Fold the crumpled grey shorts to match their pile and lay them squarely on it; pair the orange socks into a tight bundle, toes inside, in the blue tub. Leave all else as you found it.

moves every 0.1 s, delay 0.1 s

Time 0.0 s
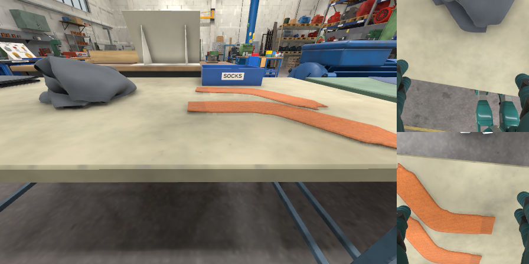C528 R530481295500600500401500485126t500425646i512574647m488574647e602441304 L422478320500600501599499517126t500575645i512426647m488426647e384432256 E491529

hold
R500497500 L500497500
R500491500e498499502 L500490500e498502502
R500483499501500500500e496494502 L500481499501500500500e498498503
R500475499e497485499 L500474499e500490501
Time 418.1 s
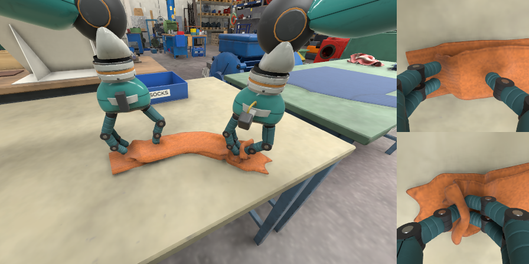C536 R531560311495600503414494551005t500489644i512511645m488512646e600479281 L470555315500600500594500533055t500537646i512466647m488464647e408474279 E500536

R502500498 L498494500500498500500t500509500i500490500m500492500
Rt500493500i500507500m500506500 L498494500t500505500i500493500m500495500
R502501499m500504500 L497495500500499500500t500503500
R502501499t500495500i500505500m500505500 L498495500500498500500t500499500i500499500m500500499
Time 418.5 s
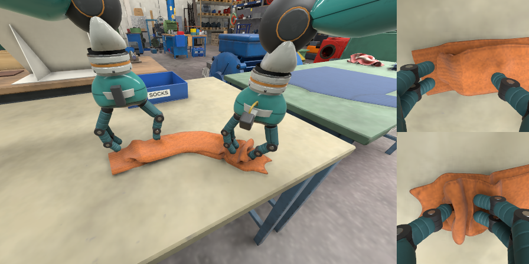C536 R532560311495600503414494551027t500477645i512522646m488521646e600479281 L469552315500600501594500535070t500544646i512457647m488457647e407472278 E500536

R502500499 L498495500t500499500m500501500
R502500499t500495500i500506500m500506500 L498494501t500498500i500502500
R502500498 L497494501499499500500t500499500i500501500
R502500498t500495500i500506500m500506500 L497495500500498500500t500498500m500502500
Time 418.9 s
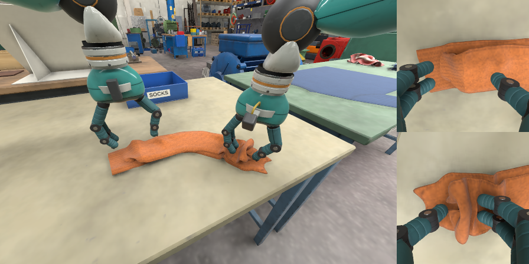C536 R533560310495600503414494551037t500472645i512527646m488527646e601479280 L468550315500600501593499537069t500543646i512457647m488457647e406471278 E500536

R502500499 L497495500500498500500t500499500i500501500m500501500
R502500499t500495500i500505500m500505500e502496500 L498495500t500498500i500502500m500501500
R502500499 L498494500500499500500t500493500i500506500m500505500
R502500499t500495500i500505500m500505500 L498494500500498500500t500498500i500501500m500501500
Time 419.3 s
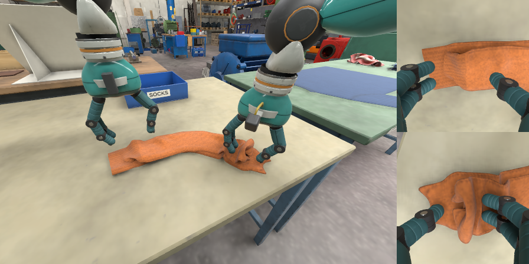C536 R534560310495600503414494551047t500467645i512532646m488532646e602478280 L467547315500600500592500539066t500542646i512458647m488458647e405469277 E500536

R502500499 L498494501t500493499i500506499m500506499
R502500499t500494500i500506500m500506500 L498495500500499500500t500501500i500501500m500501500
R502500498501500500500 L498495500500498500500t500502500
R502500498t500494500i500506500m500506500 L498494500t500502500
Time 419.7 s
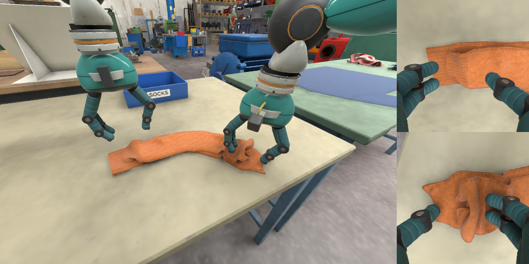C536 R534560309495600503414494551058t500462645i512537646m488537646e603477280 L466545315500600501591499541058t500537645i512463646m488462646e404468277 E500536

R503500499 L497494501500499500500
Rt500495500i500506500m500505500 L497495501500499500500t500498500i500502500m500502500
R502500499i500504500 L498495500t500494500i500504500m500504500
R502500498t500495500i500505500m500505500 L498494500500498500500t500498500i500502500m500502500
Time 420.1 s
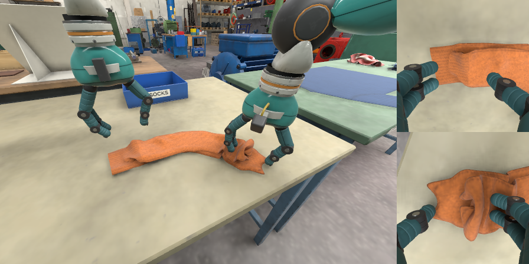C536 R535560309495600504414494551068t500456645i512542646m488542646e604477279 L465542315501600501590499543058t500538645i512463647m488462647e403467276 E500536

R502500499500500501500m500504500 L498494500
R502500499t500495500i500505500m500506500 L498495500499498500500m500501500
R502500499i500504500 L498495500i500501500
R501501499 L498495501500499501500
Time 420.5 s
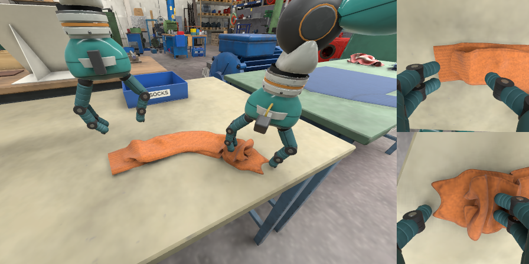C536 R536560308494600504414493551078t500452645i512547646m488547647e605477279 L464540315501600500589499545055t500536645i512464647m488464647e402465276 E500536

R501502499
R500504500
R500505500
R500505500
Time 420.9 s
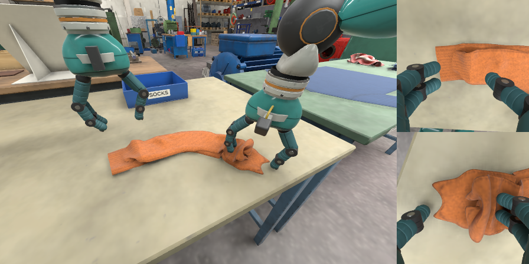C536 R536561308494600504414493551082t500450645i512549646m488549647e605477278 L463539316500600500589500546054t500536645i512465647m488465647e402465276 E500536

R500506499
R501507499t500500501
hold
L500500500
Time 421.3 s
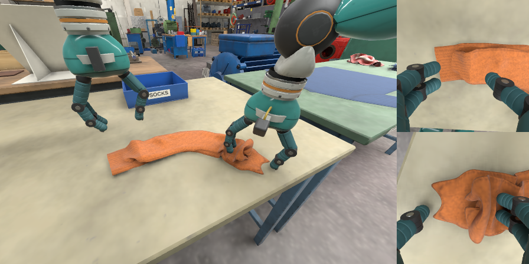C536 R536561308495600503414494551082t500450645i512549646m488549647e605478279 L463539316500600500589500546054t500536645i512465647m488465647e402465276 E500536

hold
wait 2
Rt500499501
L500499502
hold
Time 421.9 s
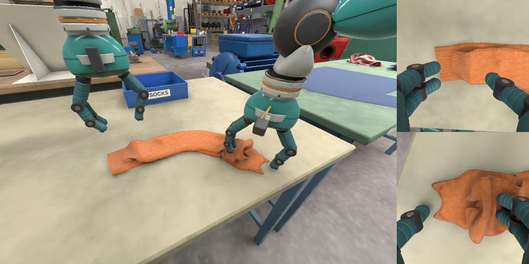C536 R536561308495600503414495551082t500450645i512549646m488549647e604478279 L463539315500600500589500546054t500536645i512465647m488465647e402465276 E500536

L501499501
L501499501
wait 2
R501505499
R501504499t500502500i500498500m500498500
R500504500t500504500i500496500m500496500
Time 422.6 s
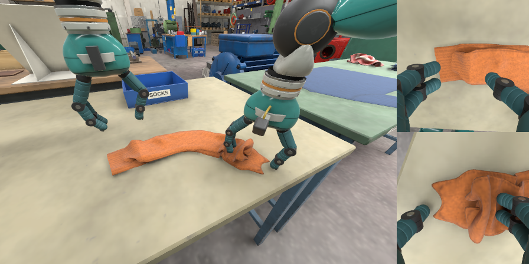C536 R536561308495600503414495551082t500450646i512549646m488549647e604478279 L463539316500600500589500546054t500536645i512465647m488465647e402465276 E500536

Rt500511499i500491500m500492500
R498504501t500521498i500484499m500484499
Rt500528496i500481498m500481498
R497504501t500528495i500480497m500480497
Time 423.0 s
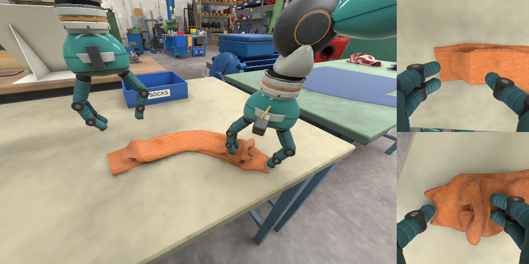C536 R536561309495600503414494551060t500461645i512538646m488539646e604478279 L463539316500600500589500546054t500536645i512465647m488465647e402465276 E500536

R498503501t500492502i500506501m500505501
R498501501i500513502m500512502
R498501501500500501500t500489503i500510503m500509503
Rt500490501i500508501m500507501
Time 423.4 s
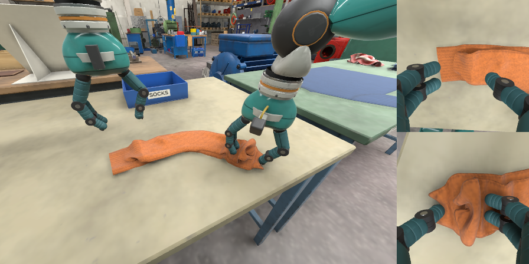C536 R535561309494600504414493551054t500466645i512537646m488537647e604478279 L463538316500600500589500546054t500536645i512465647m488465647e402465276 E500536

R499504500t500496501i500498500m500498500
R498504501i500497500m500497500
Rt500500501
R499504501501500501500t500500501i500499500m500499500
